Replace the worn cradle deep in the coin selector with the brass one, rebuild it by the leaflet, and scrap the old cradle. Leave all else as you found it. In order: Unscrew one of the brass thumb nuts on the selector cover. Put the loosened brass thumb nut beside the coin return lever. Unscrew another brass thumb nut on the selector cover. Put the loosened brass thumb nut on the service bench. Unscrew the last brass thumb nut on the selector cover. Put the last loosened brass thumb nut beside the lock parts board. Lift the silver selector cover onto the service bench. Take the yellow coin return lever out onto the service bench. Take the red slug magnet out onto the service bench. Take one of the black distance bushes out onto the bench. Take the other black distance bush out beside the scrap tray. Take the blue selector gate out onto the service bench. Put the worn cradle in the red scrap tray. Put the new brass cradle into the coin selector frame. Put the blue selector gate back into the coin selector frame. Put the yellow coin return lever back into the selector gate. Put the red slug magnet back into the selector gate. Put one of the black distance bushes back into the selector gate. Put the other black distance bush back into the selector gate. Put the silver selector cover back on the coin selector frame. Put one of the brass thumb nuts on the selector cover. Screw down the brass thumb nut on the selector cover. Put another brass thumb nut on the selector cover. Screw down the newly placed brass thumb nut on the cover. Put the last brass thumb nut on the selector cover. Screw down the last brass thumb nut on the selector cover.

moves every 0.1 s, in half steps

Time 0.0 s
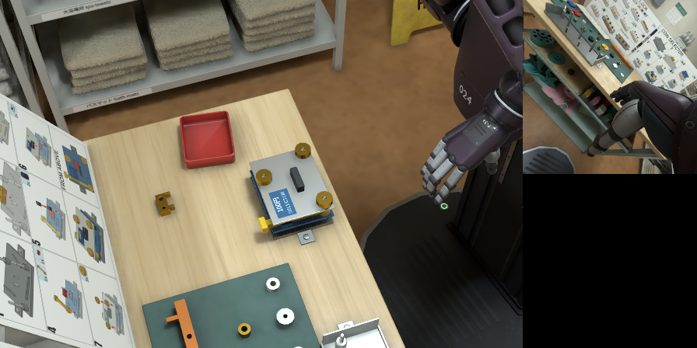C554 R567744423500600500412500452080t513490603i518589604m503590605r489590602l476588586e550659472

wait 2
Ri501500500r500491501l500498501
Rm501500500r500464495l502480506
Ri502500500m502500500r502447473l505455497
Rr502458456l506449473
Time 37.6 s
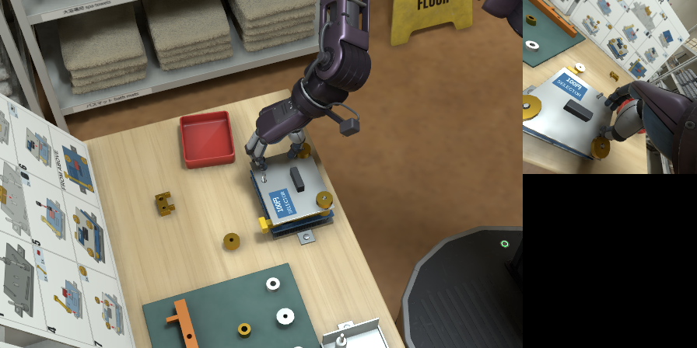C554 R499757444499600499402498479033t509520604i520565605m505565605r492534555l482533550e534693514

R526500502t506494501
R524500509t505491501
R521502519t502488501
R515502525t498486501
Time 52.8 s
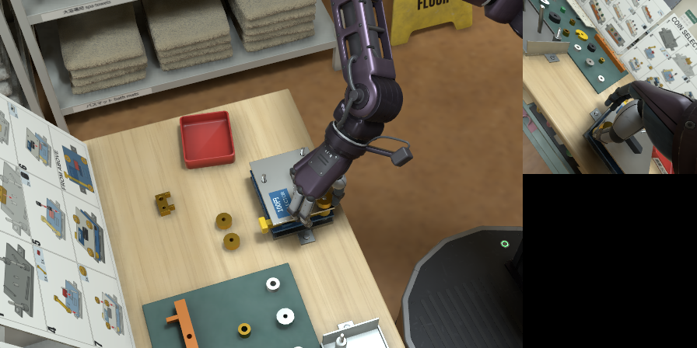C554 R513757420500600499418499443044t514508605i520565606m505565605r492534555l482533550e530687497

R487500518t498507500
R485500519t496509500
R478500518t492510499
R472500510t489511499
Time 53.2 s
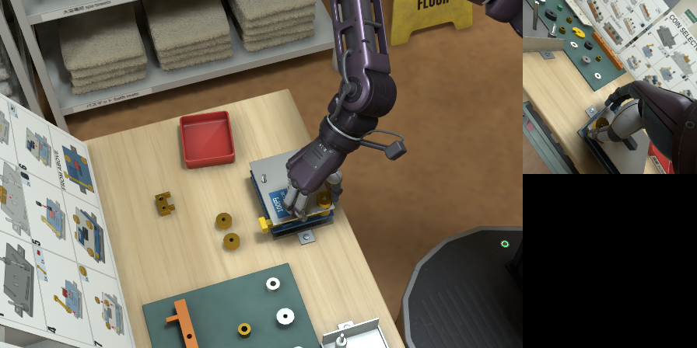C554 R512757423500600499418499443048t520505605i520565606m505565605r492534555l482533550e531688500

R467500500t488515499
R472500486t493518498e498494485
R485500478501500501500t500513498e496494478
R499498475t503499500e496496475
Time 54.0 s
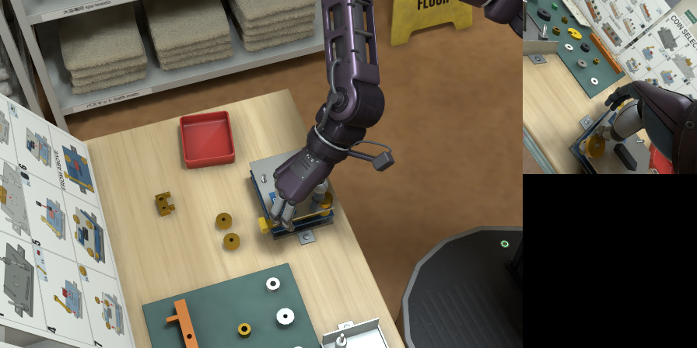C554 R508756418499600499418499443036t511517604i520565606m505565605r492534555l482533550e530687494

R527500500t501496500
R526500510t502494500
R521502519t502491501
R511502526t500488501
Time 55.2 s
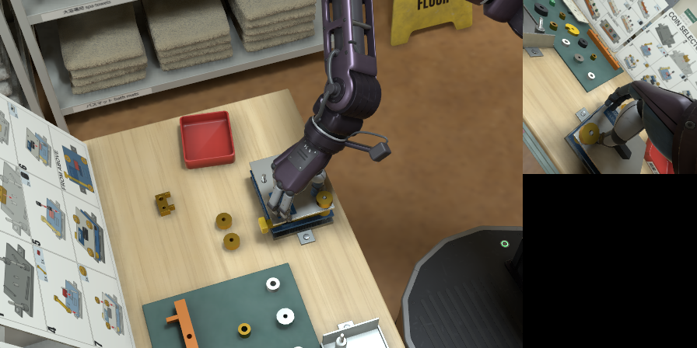C554 R506757422499600499418499443045t506507604i520565606m505565605r492534555l482533550e531687498

R505498477t506506501
R515500478t507504501
R522500482t506501500
R528500490t507499500
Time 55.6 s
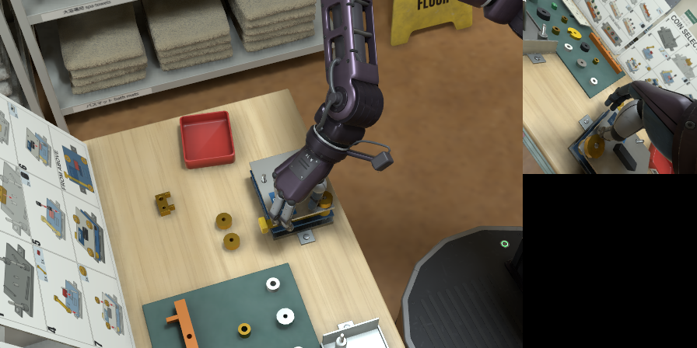C554 R507757418499600499418499443036t510517604i520565606m505565605r492534555l482533550e530687494

R528500501
R525500512t504495501
R518500519t502493501
R511502524t499491501
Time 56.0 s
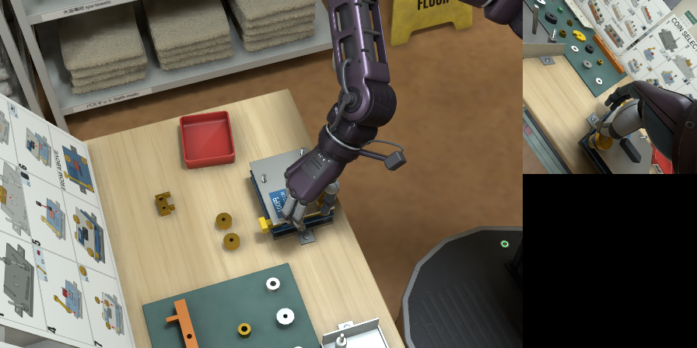C554 R511756418499600499418499443032t519520604i520565606m505565605r492534555l482533550e530687496

R501502528t495489501
R491502527t492489501
R481502524t490490500e504498520
R474502517t485494500
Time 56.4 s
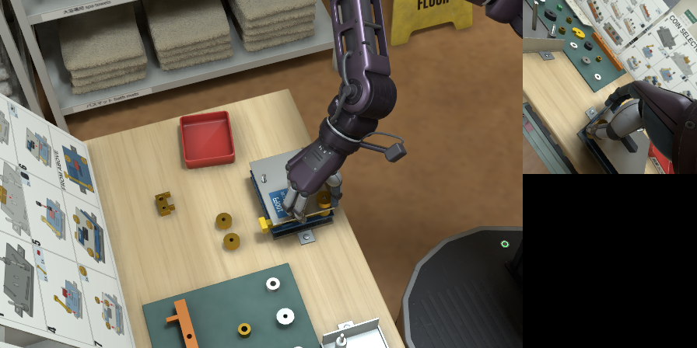C554 R511757422499600499418499443046t525506605i520565606m505565605r492534555l482533550e531687499

R471500506t484502500
R473500491t486510500
R482500478t492513499
R496500475t499509500
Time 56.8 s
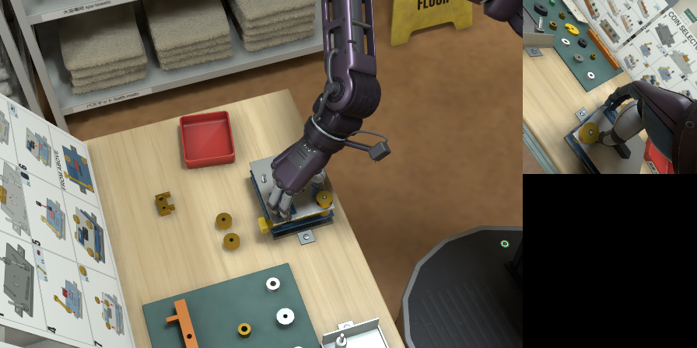C554 R506757423499600499418499443045t508507604i520565606m505565605r492534555l482533550e530687498

R506498476t503506500
R513498480t505502501
R520500483t507500501
R526500492t506499501
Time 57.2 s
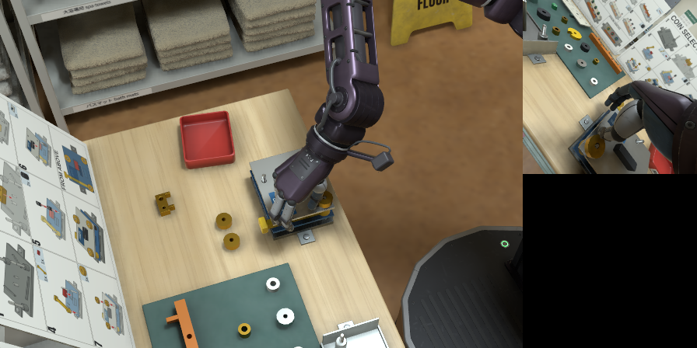C554 R507757418499600499418499443036t509517604i520565606m505565605r492534555l482533550e530687494

R528500501t507497500
R526500510t506494500
R521502519t503491501
R511502524t500489501
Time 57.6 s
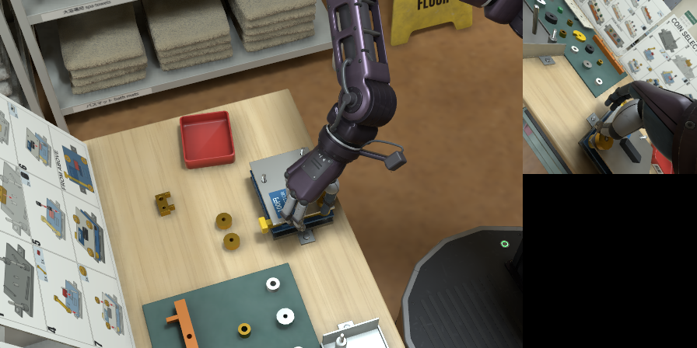C554 R512756418499600499418499443032t519520604i520565606m505565605r492534555l482533550e530687495

R501502528t496488501e507498525
R489502527t493490500e507496525
R481500524t491492500
R474500514t489498500
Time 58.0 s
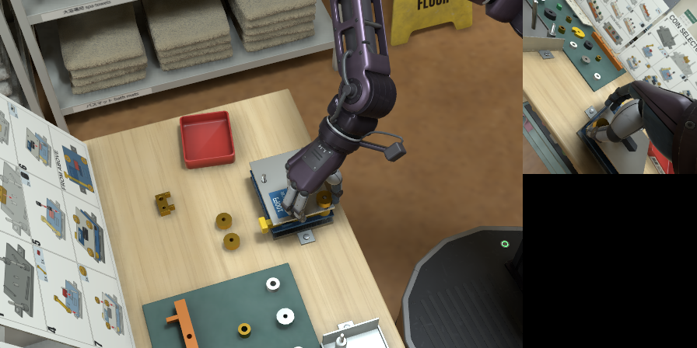C554 R511757423499600499418499443049t522503604i520565606m505565605r492534555l482533550e531687499

R472500501t488505500
R475500488t488511500
R482500478t492514500
R494500473t497512499
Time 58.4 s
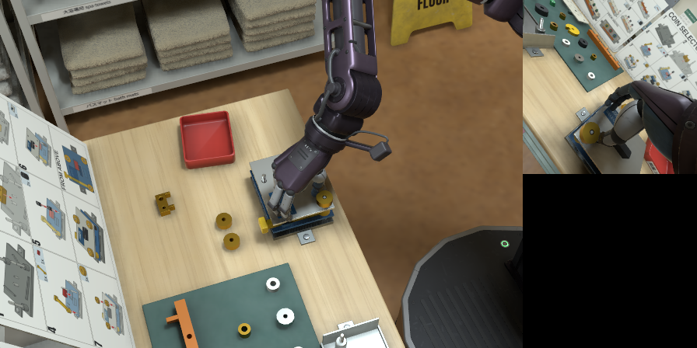C554 R506757422499600499418499443043t506509604i520565606m505565605r492534555l482533550e531687498

R503498476t501508499
R513498480t505502500
R519500485t506498501
R525500493
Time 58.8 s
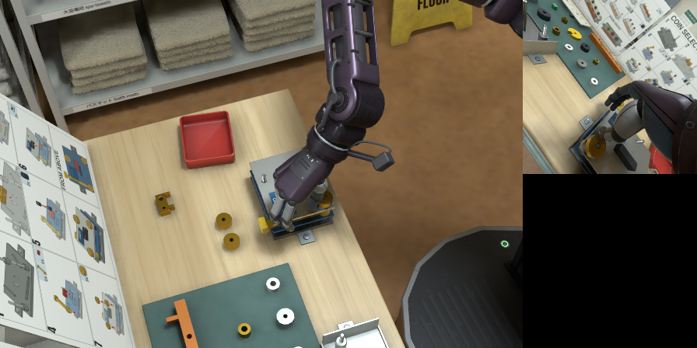C554 R507757418499600499418499443035t509517604i520565606m505565605r492534555l482533550e530687494

R528500501t505496501
R526500510t505493501
R521502519t503489501
R511502526t500487501
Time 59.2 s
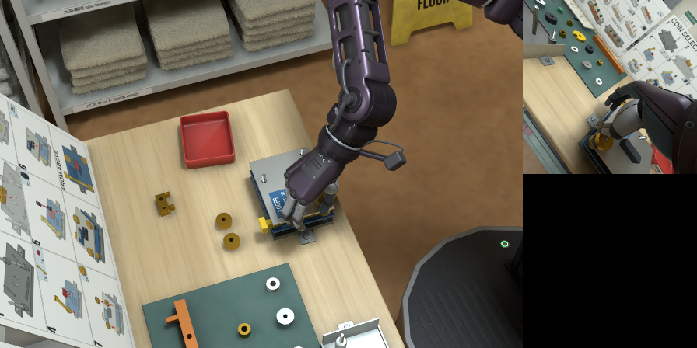C554 R512756418499600499418499443031t518521604i520565606m505565605r492534555l482533550e530687495

R503502530t496486501
R498502523t492488501
Rt490491500
Rt489498500
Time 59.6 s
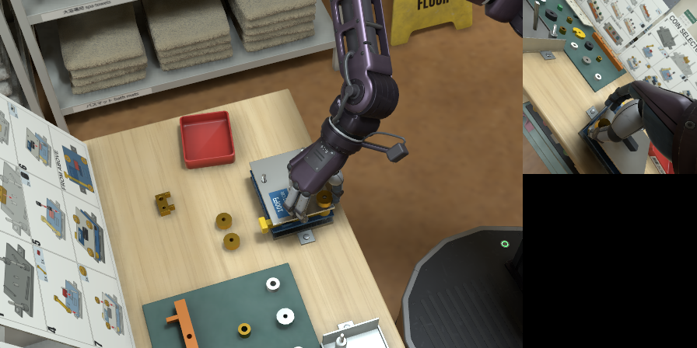C554 R512757422499600499418499443048t519505605i520565606m505565605r492534555l482533550e531687499

Rt489503499
Rt490506499
Rt492508499
Rt495510500
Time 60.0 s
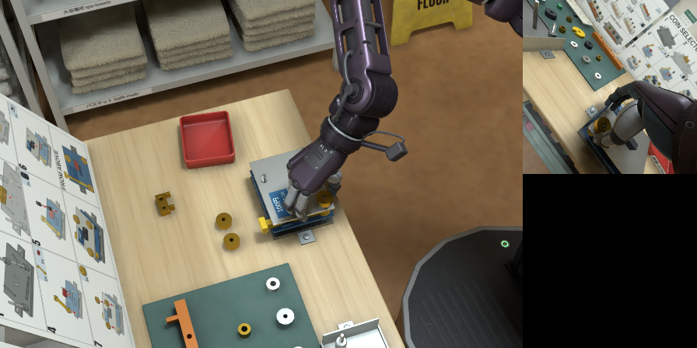C554 R512757422499600499418499443049t510504604i520565606m505565605r492534555l482533550e531687499

Rt498511500
Rt500512500e503494500
R490498502t502513500
R480498507t503514499
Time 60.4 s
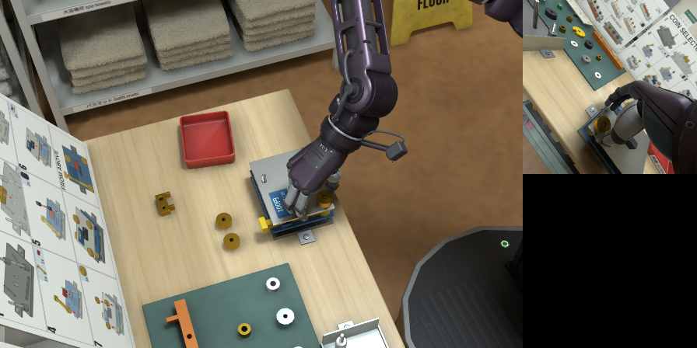C554 R512757423499600500418499443046t507506604i520565606m505565605r492534555l482533550e531687499

R475498504t504515499
R476500497t505515499
R480500487t506512499
R486500479
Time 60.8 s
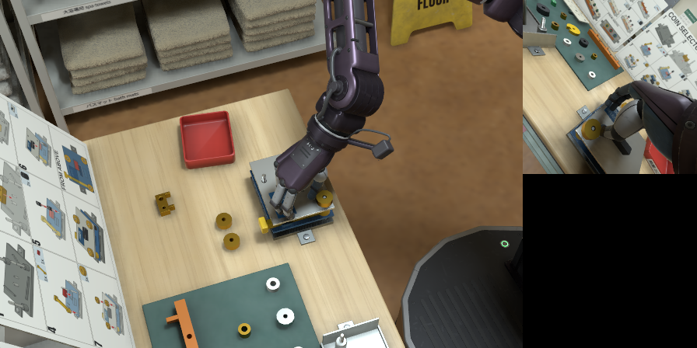C554 R507757423499600499418499443032t511521603i520565606m505565605r492534555l482533550e531687499

R496498478t502498501
R502498477t500492501
R512498478t500491501
R518500484
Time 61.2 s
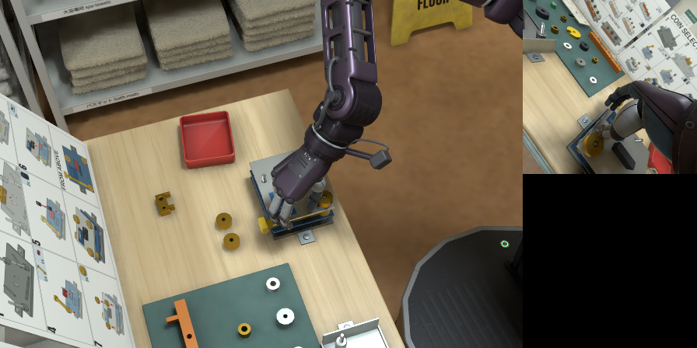C554 R507757418499600499418499443035t512517604i520565606m505565605r492534555l482533550e530687495

R524500492
R528500501t501495501e503492497
R529500510t501493501
R524502519t501490501
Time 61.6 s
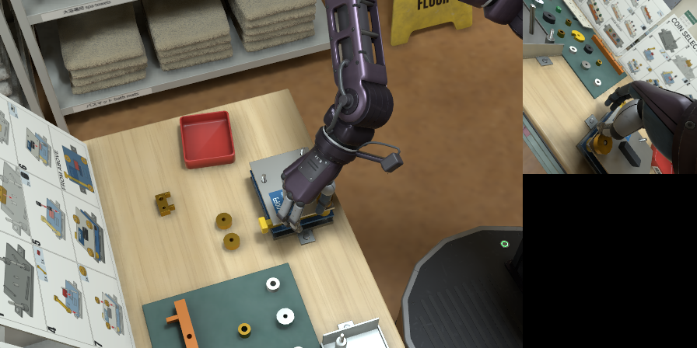C554 R511756418499600499418499443031t514521604i520565606m505565605r492534555l482533550e530686494

R513502525t499487501
R500502530t495488500
R487500526t492492500
R480500519t491499499
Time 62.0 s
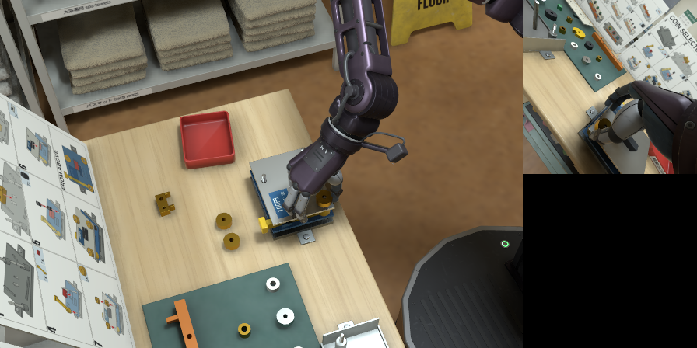C554 R512757422499600499418499443049t515504605i520565606m505565605r492534555l482533550e531687499

R476500508t494505500
R476500497t497508500
R481500488t500508500
R488498481t501507500
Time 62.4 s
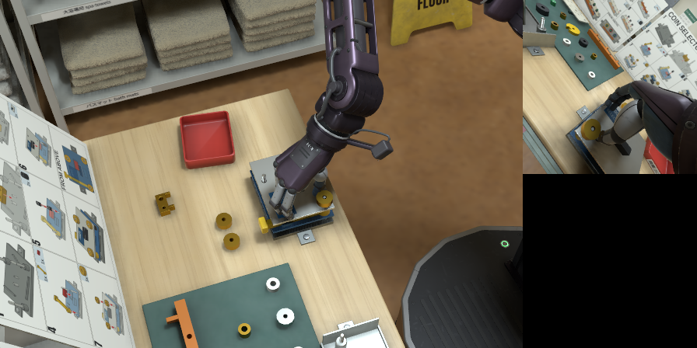C554 R507757423499600499418499443043t509510604i520565606m505565605r492534555l482533550e531687499

R496498478t503505500
R503500476
R515500478t504501500
R520500483
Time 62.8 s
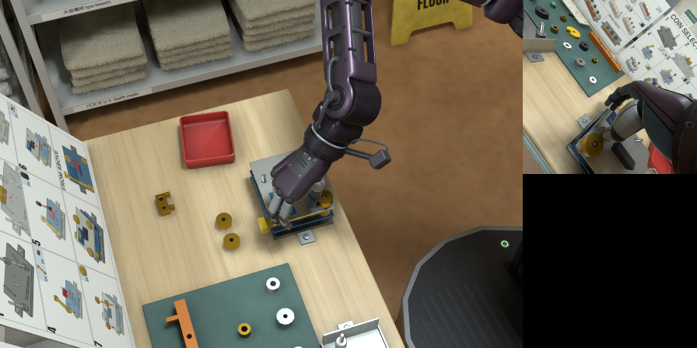C554 R507757419499600499418499443036t510517604i520565606m505565605r492534555l482533550e530687495

R526500492t504498500e501494490
R527500500t502496500e503492497
R525500512t501494501
R518500519t499493501
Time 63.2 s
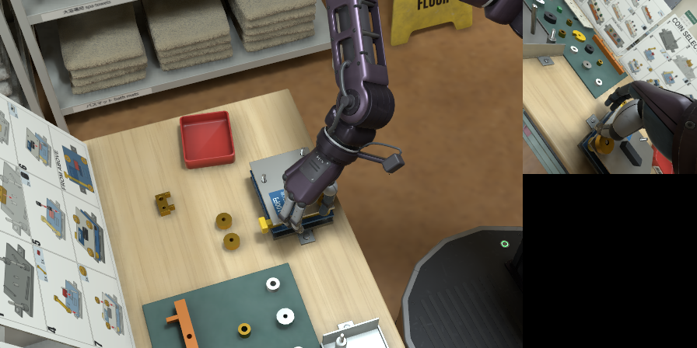C554 R511757418499600499418499443034t517518604i520565606m505565605r492534555l482533550e530686494

R510500525t497492501
R500500527t494493500
R488500525t491496500
R480500519t491502499
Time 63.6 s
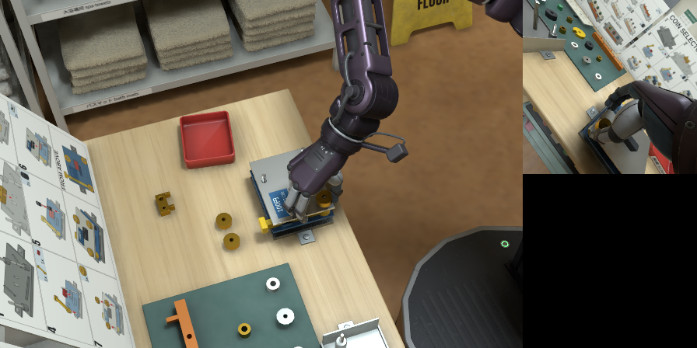C554 R512757422499600499418499443048t516505605i520565606m505565605r492534555l482533550e531687499

R475498507t493507499
R476498497t497509500
R481500488t500508500
R486500482t502506500
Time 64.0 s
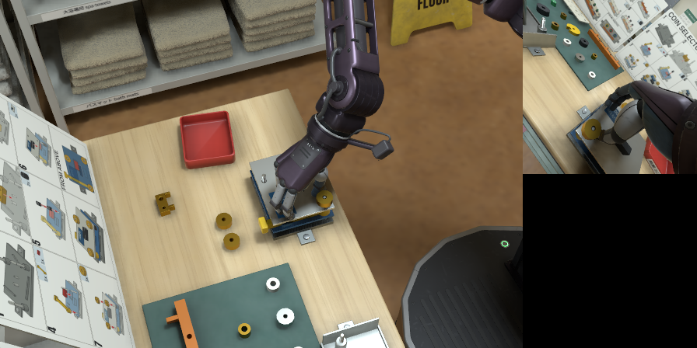C554 R507757423499600499418499443040t508512604i520565606m505565605r492534555l482533550e531687499

R495498476t503502500
R503498476t504500500
R513500477e499494477
R520500483t503498501e501492484
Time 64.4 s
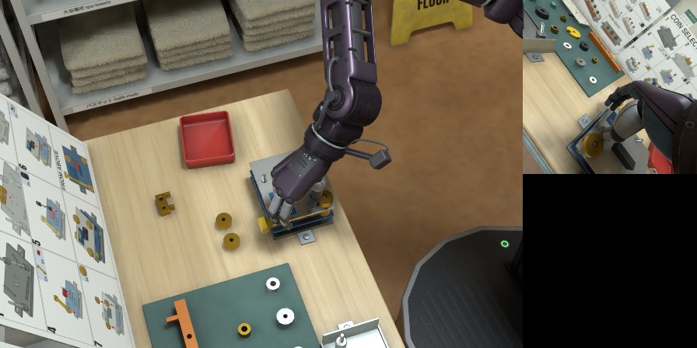C554 R507757418499600499418499443036t511516604i520565606m505565605r492534555l482533550e530687495

R526500492t503497501
R527498500t502495501
R525500512t501493501
R518500519t499492500
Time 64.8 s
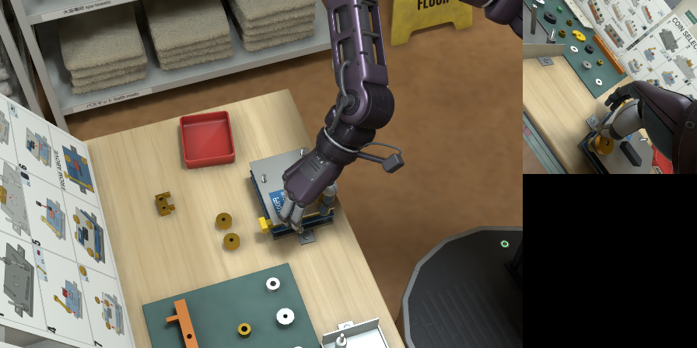C554 R511757418499600499418499443035t517517605i520565606m505565605r492534555l482533550e530686494

R510500525t496492500
R500500527t494494500
R488500525t492498500
R481498521t492504500
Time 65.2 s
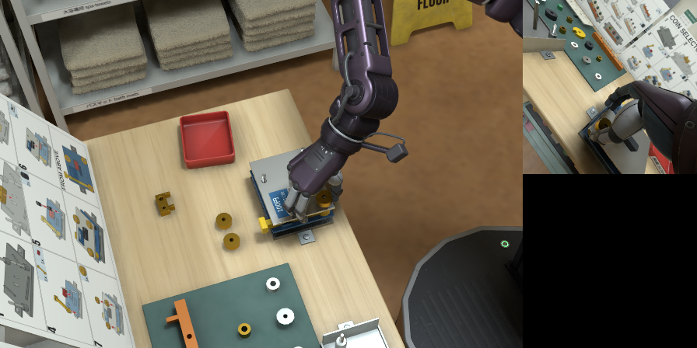C554 R512757422499600499418499443049t515504605i520565606m505565605r492534555l482533550e531687499

R490498520t494508499
R508498521t497510499
R525498514t500506500
R531496501t503503500e503492500
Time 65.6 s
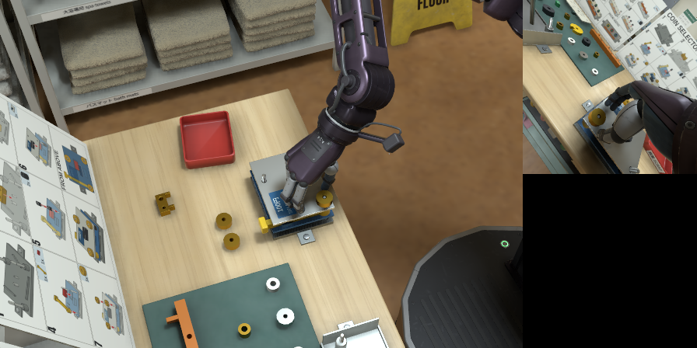C554 R512757426499600499418499443040t509513604i520565606m505565605r492534555l482533550e532687503

R525496493e501490493
R517498491e500494492
R508500494e500498494
hold
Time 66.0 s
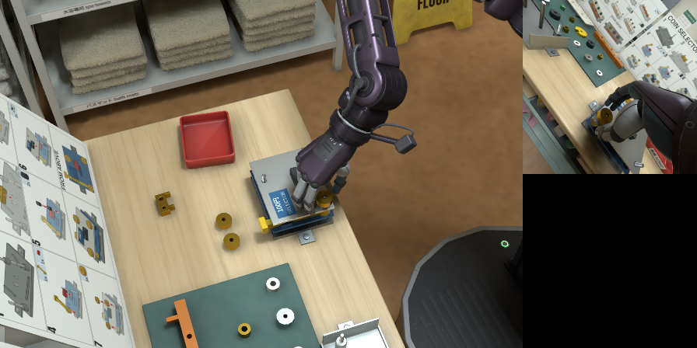C554 R516756425499600499418499443038t512514604i520565606m505565605r492534555l482533550e532686501

hold
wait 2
Rt500504500i500494500m500495500
hold
Rt500504500i500494500m500495500
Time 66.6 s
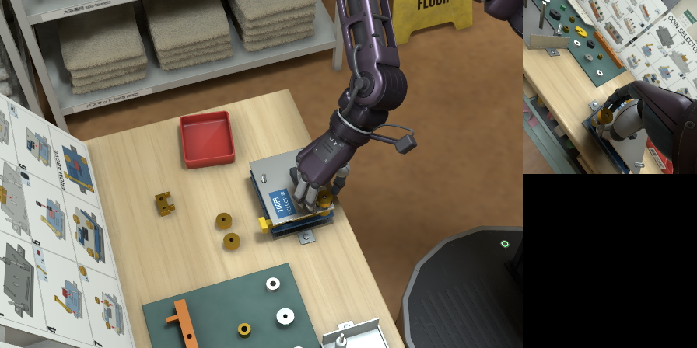C554 R516756425499600499418499443030t512517604i520560606m505561605r492534555l482533550e532686501

Rt500503500i500494500m500495500
Rt500503500i500494500m500495500
Rt500503500i500494500m500495500
Rt500504500i500494500m500495500
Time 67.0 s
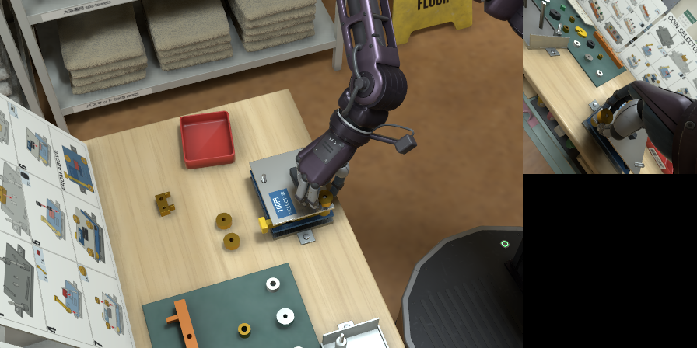C554 R515756425499600499418499443022t512520604i520554606m505555605r492534555l482533550e532686501

Ri500499500m500495500
Rt500499500m500495500
Rt501501500i499496499m500499500
Rt501508498i499492498m500497498l500500499
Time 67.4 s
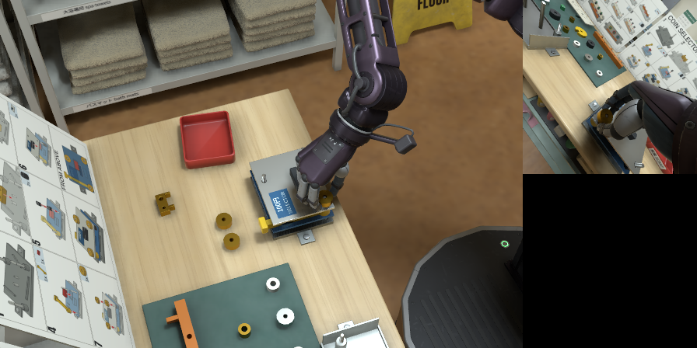C554 R515756425499600499418499443020t512520604i520553606m506552606r492534555l482533550e532686501

Rt501515496i499490497m499494497r500500497l500500498
R504498498500486500500t501517496i498490497m499493497
R503498500500458500500t502516496i498490497l501500498
R503498500500434500500i498489497r500500498l501501498e506520544
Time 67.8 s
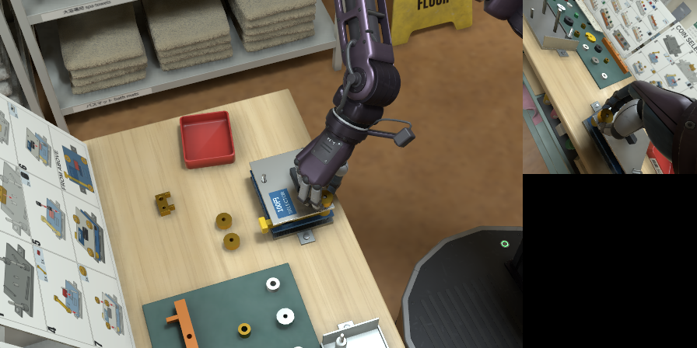C554 R515756425499600500429499429017t512522604i520553606m505551605r492534552l483533547e532686504

R503498500500424500500t503516495i498488496m500493497r500500498e504528544
R503498500500422500500t503517495i498487496m500492497r500500498l500500498e500532535
R501496501500422500500m500492496r500500498l500500498
R500488500499434501500t502516495r500500498
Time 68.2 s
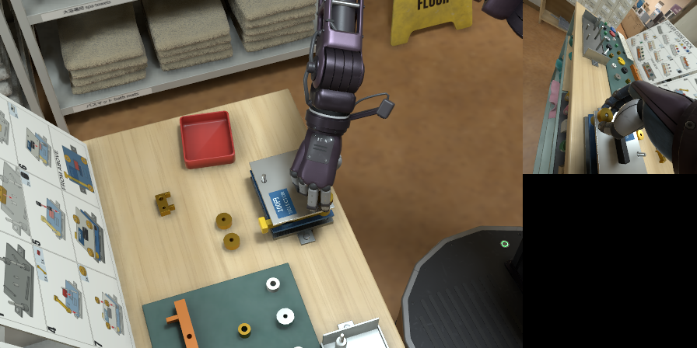C554 R515756425500600500474500403016t512523604i521553606m505551605r492534550l482533545e533692510

R503478500497462500500
R503468500r499501498l500501499
R503458500
R491454492500506500500
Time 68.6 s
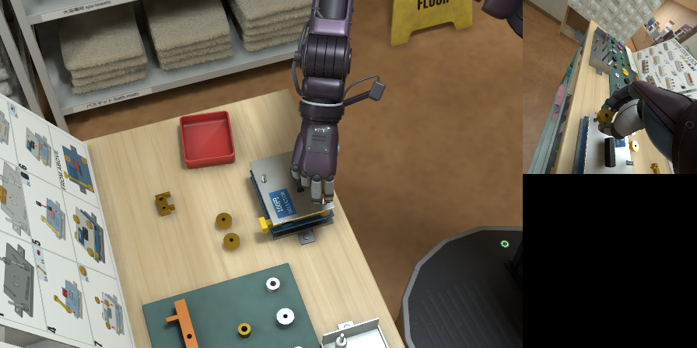C554 R515749425500600498485498401016t512522604i521552606m505550604r491535548l482534544e533692512

R468464476501516501500
R441478460503528500500t503518495m500494498r500501499l500501499e489478450
R419492446501538499500e484480429
R405498438500542500500e483486417
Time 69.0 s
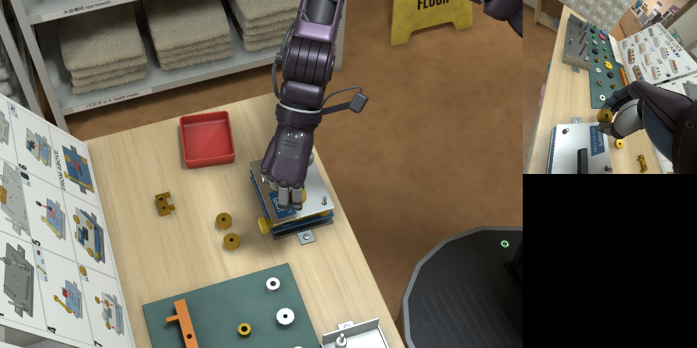C554 R503745417501600499465500406016t512522604i521552606m505551605r491536547l482535543e531689503

R401504437500544500500e484494407
R408518441501542501500e484508407
R424542450500536503500e485524419
R447568466500526503500e487534437
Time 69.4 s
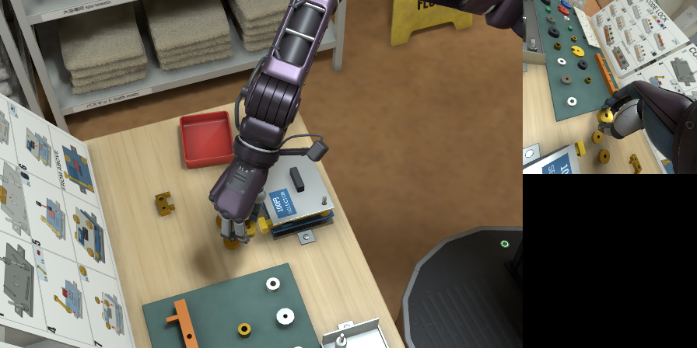C554 R485751407501600500442500418016t512522604i521552606m505551605r491536547l482535543e528690485

R474584481500516503500
R493582493
R501566499
R501546499
